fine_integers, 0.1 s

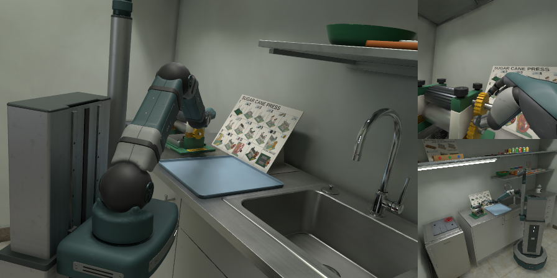R 43 801 1060, -38 72 -59, 53 69 49, 31, tips 15 14 124, 15 75 125, 6 45 63. Base. Camera 355 -669 1371, -18 95 -25, 97 21 12
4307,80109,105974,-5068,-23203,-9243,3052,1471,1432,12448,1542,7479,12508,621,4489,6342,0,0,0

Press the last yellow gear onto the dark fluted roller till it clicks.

3913,80442,105939,-5004,-23210,-9222,1522,1643,3407,12155,1736,5630,12123,622,4491,6333,-1,0,-1
